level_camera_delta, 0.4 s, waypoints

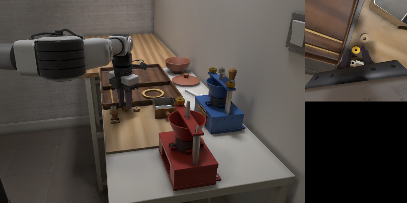R -104 441 885, 1 100 0, 72 -1 -69, 31. Camera 1328, 0 44 90, 100 1 0

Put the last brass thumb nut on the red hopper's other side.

R500512500
